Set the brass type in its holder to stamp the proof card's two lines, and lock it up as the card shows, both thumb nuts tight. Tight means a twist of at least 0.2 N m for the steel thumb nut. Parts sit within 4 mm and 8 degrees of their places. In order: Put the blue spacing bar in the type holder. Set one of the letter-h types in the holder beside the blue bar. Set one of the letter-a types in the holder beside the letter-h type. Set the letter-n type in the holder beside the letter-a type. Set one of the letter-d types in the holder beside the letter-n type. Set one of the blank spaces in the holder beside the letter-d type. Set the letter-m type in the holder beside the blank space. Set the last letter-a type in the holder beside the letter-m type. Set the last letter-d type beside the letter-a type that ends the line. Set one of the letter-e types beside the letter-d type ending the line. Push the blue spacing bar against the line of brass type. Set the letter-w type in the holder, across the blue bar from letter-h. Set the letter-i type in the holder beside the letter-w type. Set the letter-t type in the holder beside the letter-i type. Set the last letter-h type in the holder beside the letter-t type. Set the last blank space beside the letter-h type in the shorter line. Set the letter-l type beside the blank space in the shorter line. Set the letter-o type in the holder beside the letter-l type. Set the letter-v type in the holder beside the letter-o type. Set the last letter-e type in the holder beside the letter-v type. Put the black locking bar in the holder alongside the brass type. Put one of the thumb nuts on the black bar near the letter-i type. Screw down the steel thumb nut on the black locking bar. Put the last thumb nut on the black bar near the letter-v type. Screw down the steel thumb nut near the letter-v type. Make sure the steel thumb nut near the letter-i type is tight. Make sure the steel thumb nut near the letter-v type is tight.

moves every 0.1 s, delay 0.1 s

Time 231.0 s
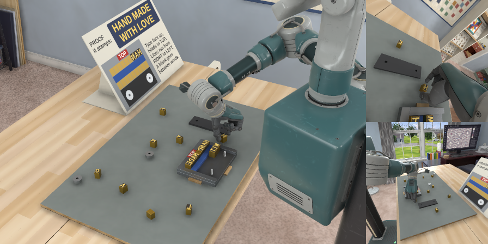C535 R530712535500600500574500567016t515525625i515569626m506544574r490540566l478539559e580637550

Rt500506500i500493500
R500500498t500505500i500493500
Rt500501499i500497499
Rt501505498i501495498m500500499r500500499l501500499
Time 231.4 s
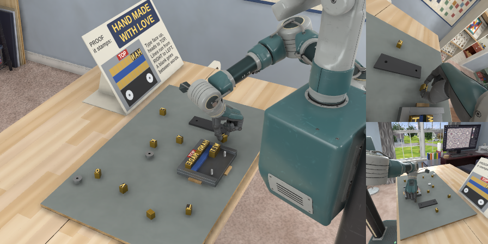C535 R530712535500600500574500567007t515531625i515561626m506544574r490540566l478539559e580637550

Rt501507498i501494498m500500497r500500497l501500497
Rt501508498i501494498
Rm500500497r500500497
Rm500500497r500500497l500500498
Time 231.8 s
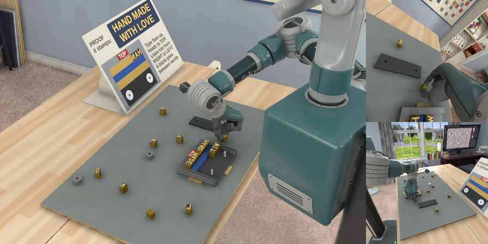C535 R530712535500600500574500567006t515532624i516560625m506544572r490540563l479539557e580637550

Rm500500497l500500498
R500497499m500500497r500500497l500501498
R500485499e499483501
R499473498500498500500m500500497r500501498l500501498e497464499
R497470493500486500500e494453496
